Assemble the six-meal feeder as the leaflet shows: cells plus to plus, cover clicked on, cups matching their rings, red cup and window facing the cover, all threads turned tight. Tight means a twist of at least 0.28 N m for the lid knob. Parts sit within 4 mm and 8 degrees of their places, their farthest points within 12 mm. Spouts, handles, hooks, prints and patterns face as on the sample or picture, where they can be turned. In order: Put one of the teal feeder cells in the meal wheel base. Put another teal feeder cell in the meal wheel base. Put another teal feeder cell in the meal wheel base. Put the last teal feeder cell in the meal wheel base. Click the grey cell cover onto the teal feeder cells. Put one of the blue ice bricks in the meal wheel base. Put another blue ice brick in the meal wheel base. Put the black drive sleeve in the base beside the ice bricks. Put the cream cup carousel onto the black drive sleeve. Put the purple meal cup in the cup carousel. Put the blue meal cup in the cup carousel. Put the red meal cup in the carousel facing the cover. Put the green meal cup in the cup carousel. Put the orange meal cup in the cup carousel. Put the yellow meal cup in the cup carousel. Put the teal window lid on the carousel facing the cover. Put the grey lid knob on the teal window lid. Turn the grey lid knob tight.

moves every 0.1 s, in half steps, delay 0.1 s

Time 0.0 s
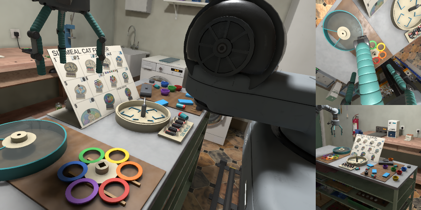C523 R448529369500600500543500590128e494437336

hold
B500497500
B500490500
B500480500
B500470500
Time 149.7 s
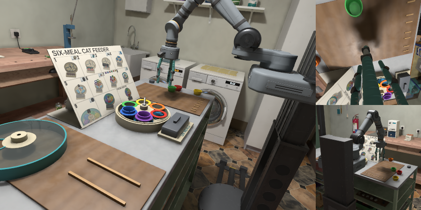C523 R523570520500600499600500508072e554450498

R555514605
R555514605
R553512604
R555512605
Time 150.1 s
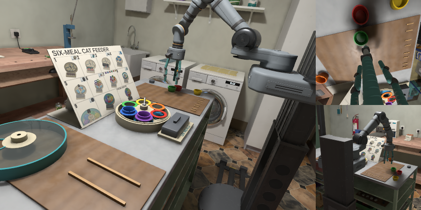C523 R535573543500600499600500508072e561453515

R554514603502498501500
R553516600
R543520582
R529526558
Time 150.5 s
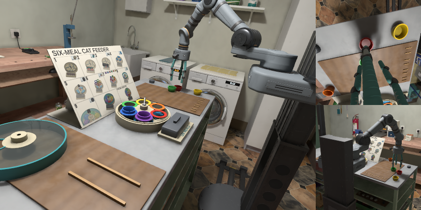C523 R546576565500600499600500509072e569457532

R514526531
R506520510
R501510503
hold
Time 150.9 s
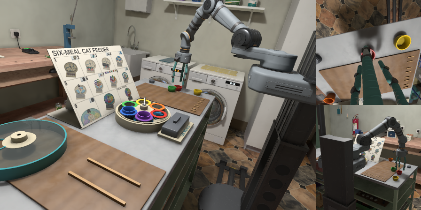C523 R550581571500600499600500509072e571462539

hold
hold
hold
R500520500
R500538500501500498500
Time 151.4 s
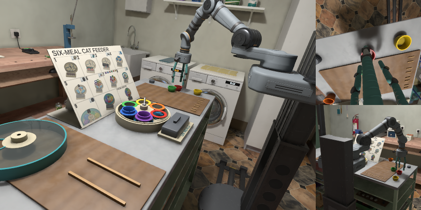C523 R549582571500600500600500509072e571462539

R500536500
R498524499
R500512500
hold
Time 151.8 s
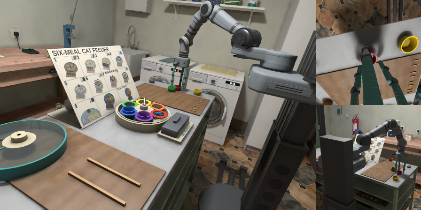C523 R549589571501600500600499509072e569467541

hold
hold
hold
R500500500500500500482
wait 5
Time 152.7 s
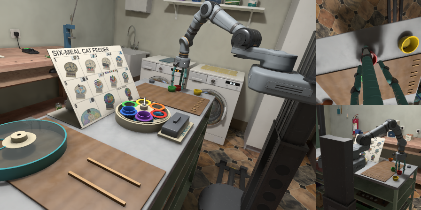C523 R549589571500600500600500509072e569468541

hold
hold
hold
hold
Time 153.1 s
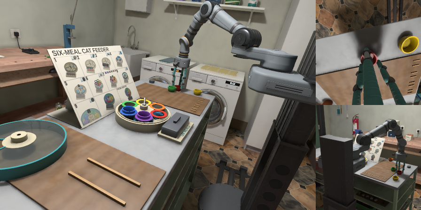C523 R549589571500600500600500509056e569468541

R500486500500500500496
R500464500
R497442485
R491428460
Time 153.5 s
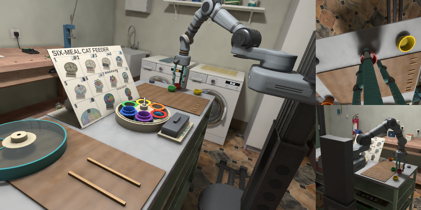C523 R549584571500600500600500509056e570465540

R481438429
R472468401498500499500
R466490383
R465496381498502499500
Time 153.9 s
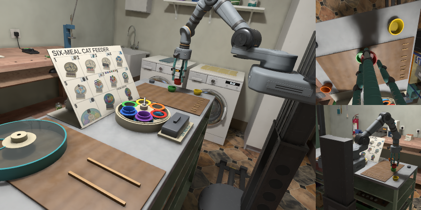C523 R545573554500600501600500509056e569453527

R467496382
R467494382
R467494382
R467496382
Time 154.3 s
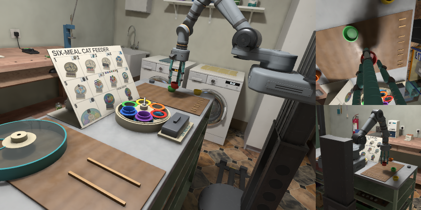C523 R537572527500600500600500508056e562448509

R467496382
R467496382
R468494383498502499500
R468494383
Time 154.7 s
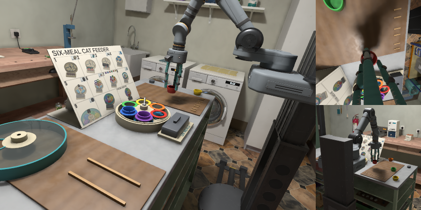C523 R530571501500600500600500508056e557446490

R467496382
R467496382
R467494382
R466494383499500502500
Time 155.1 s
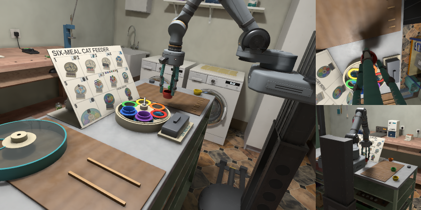C523 R522570475501600500600499507056e553446471

R468496383
R467496382
R469500394
R476510414499502502500
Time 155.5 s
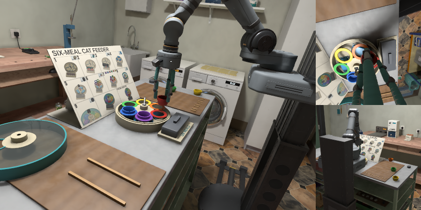C523 R515569449501600501600499507056e552448453

R485518443
R492522474
R497516494
hold
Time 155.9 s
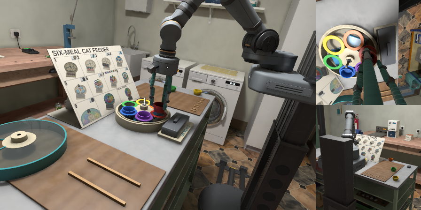C523 R512573439500600500600500506056e549453444

hold
R500500500
hold
hold
hold
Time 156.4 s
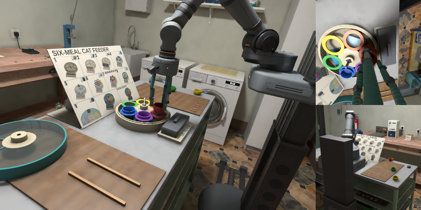C523 R512573439500600500600500506056e549453444

hold
R501514503
R500526504
R498528503
R500526500
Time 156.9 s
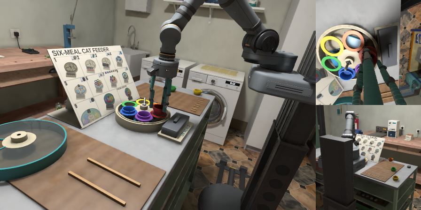C523 R512576439500600500600500506056e547455444

R501520498
R501514498500500500500
hold
hold
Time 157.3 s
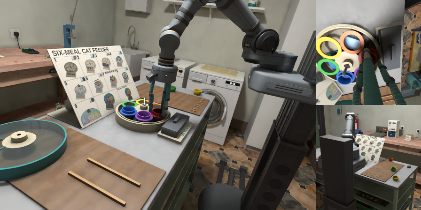C523 R512581439500600500600500506056e545458443

hold
hold
R500502500498500499510
R500502500498500499506
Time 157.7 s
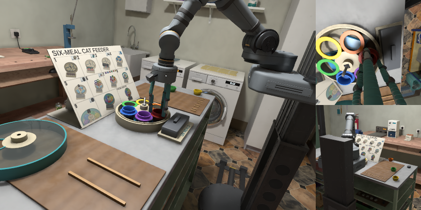C523 R512581439500600500600500506056e545458443

R500500500
hold
hold
hold
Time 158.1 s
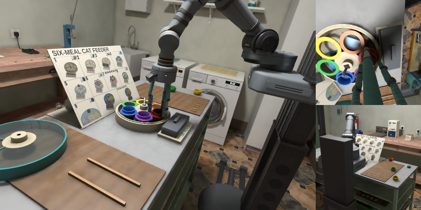C523 R512581439500600499600500506062e545458444

hold
R500478500500500500510
R501456505
R509452537
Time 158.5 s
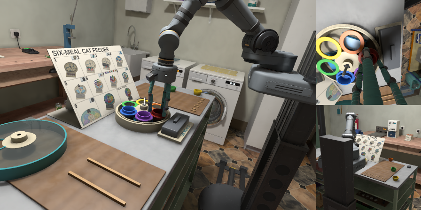C523 R512579439501600499600499506062e546457444

R517464574
R520482602501500498500
R521498611501498498500
R523504612
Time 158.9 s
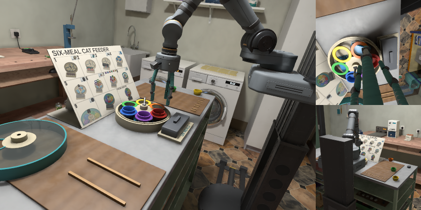C523 R515571453500600500600500506072e550450454

R524504615
R524504615
R525504613
R525504613
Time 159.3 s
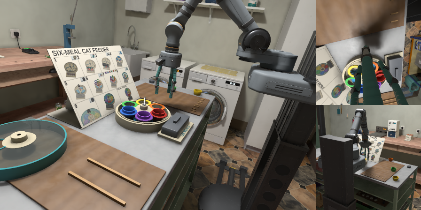C523 R520572478501600499600499507072e551448472

R525502613
R524502615502498501500
R524504615
R525504613
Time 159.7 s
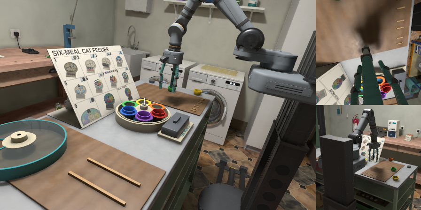C523 R526573503500600499600500508072e554448490

R525504613501500498500
R525504613
R525502613
R523504612502498501500
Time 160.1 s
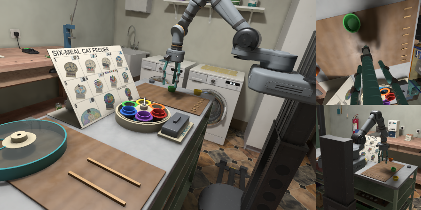C523 R531574529501600499600499508072e558451508

R523506608
R520514590
R513520565
R506522534
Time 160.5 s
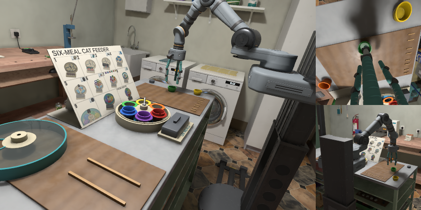C523 R536576552501600499600500509072e563456524

R502520513
hold
R500502500
hold
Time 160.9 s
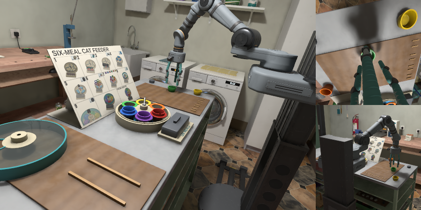C523 R537579556501600500600500509072e563460528

hold
hold
R498520499
R498540499
R498538499
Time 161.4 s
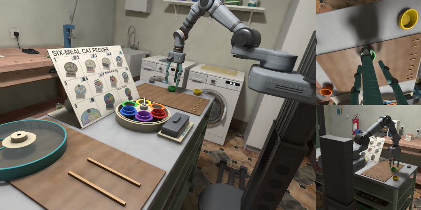C523 R537581556500600500600500509072e562461528

R500524500
R501510498
R500502500
hold
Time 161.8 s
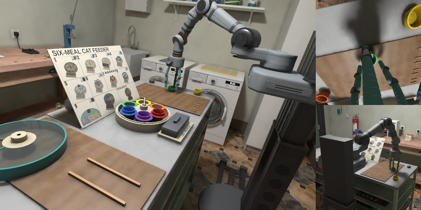C523 R537587556501600500600499509072e560465530

hold
hold
hold
R500500500500500500482
hold
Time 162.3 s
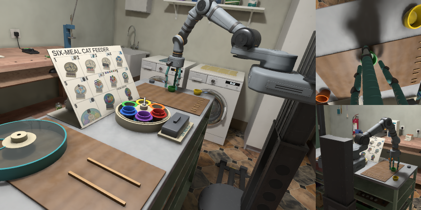C523 R537587556500600500600500509072e560465530

hold
hold
hold
hold
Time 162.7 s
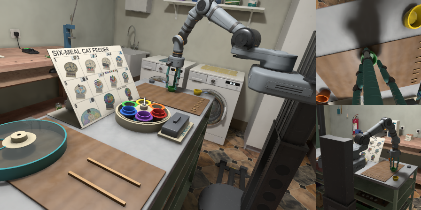C523 R537587556500600500600500509057e560465530

R500488500
R500468500
R491454483
R474452453
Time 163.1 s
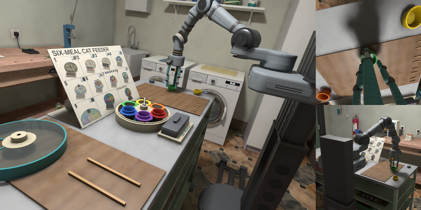C523 R537584556500600500600500509056e561463529

R458462425
R446480409
R443490403
R443492403498502499500
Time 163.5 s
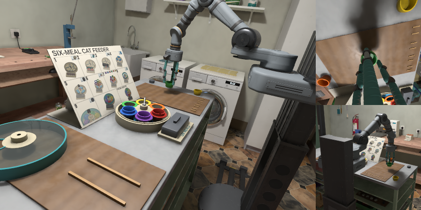C523 R529576542500600500600500509056e558456517

R443492403
R441492402
R441492402
R444492401
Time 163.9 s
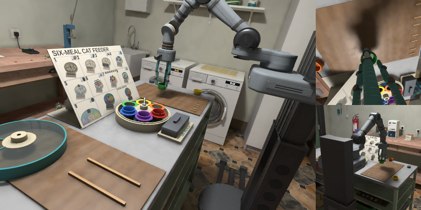C523 R516574520501600500600499508056e550456501

R444492401499502502500
R444492401
R443492403
R440490403
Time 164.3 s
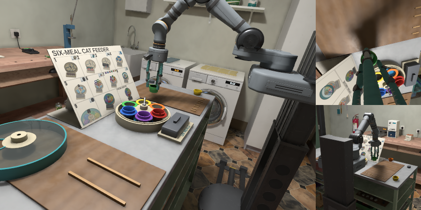C523 R504572499501600500600499507056e544457486

R441492402
R443492403
R443492403
R443492403499502502500
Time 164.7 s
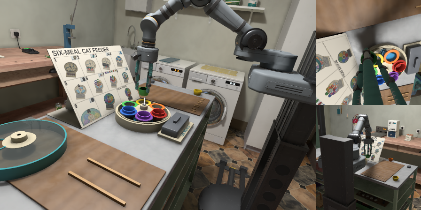C523 R491570477501600500600499507056e539463472

R450500414
R460510433
R473518459
R487520483
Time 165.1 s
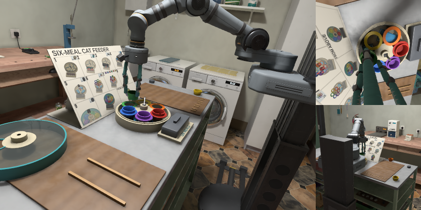C523 R480570458501600500600499506056e534473460

R495514497
hold
hold
R500500500
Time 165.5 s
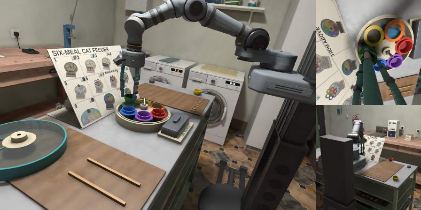C523 R478573456500600500600500506056e533477459

hold
hold
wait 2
R500514500
R499526502503500499500
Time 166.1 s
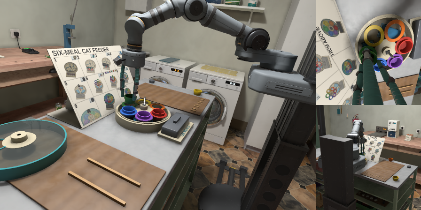C523 R478574456500600500600500506056e533476459

R499530502
R500526500
R500520500
R500512500
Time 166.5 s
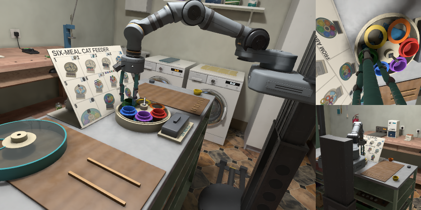C523 R478580456501600501600499506056e531480458

R500506500
hold
hold
R500502500500502500506
hold
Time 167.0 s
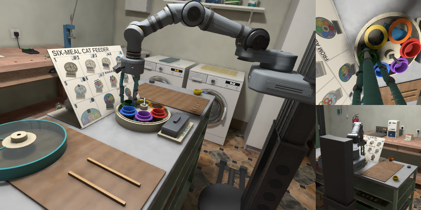C523 R478581456500600501600500506056e531481458

R500500500
hold
hold
hold
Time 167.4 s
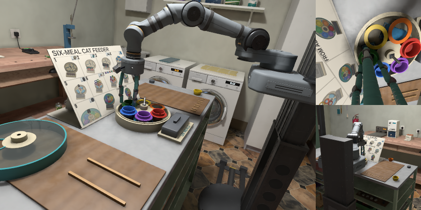C523 R478581456500600501600500505062e531481458

R500476500500500500522
R503454506
R520450537500500504500
R537460572501502510500
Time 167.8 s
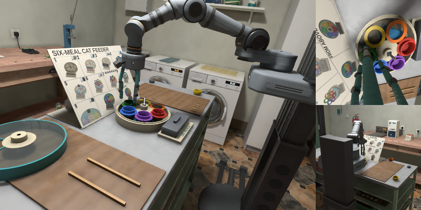C523 R479575457500600501600500506072e532478459

R548476597501506510500
R554488607501506510500e541436553
R555496608501506510500
R557496605503506511500
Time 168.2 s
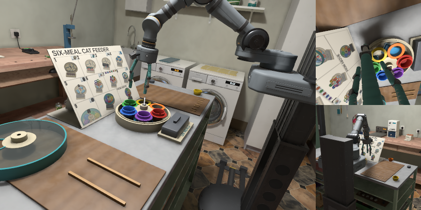C523 R489570479490600502600510502084e540460469

R558496607503504511500
R557496609501504510500
R555496608501506510500
R549496607502506513500
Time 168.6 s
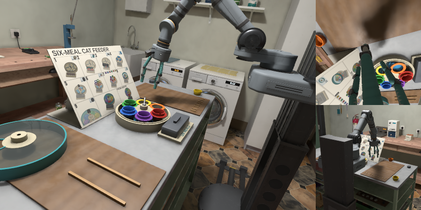C523 R502569502481598503598519498084e549451484

R528494608501506514500
R498494607501506514500
R451494589500506516500
R408494567502506517500
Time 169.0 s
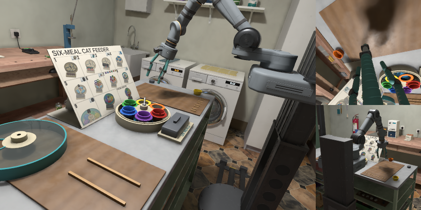C523 R505567526471595505595530494084e556449501

R389492552502506517500
R385490547502506517500
R385490551501506519500
R385494551501506519500
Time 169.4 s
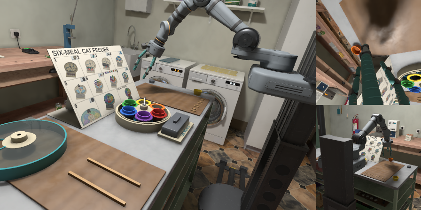C523 R482566538460591507591541490084e551458508

R390510547499506518500
R398528541500504516500
R434548527502504513500
R468560512
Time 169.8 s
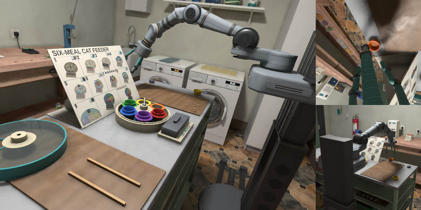C523 R460570549451587509586550486084e543477514

R487548499
R495530497
R497514498
R499506497499500502500
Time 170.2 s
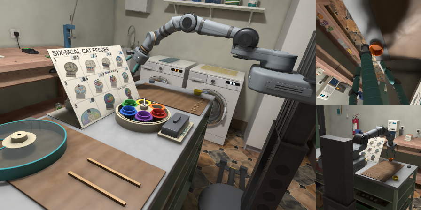C523 R458579549449586510584552485084e541488516

hold
hold
hold
hold
R497512498
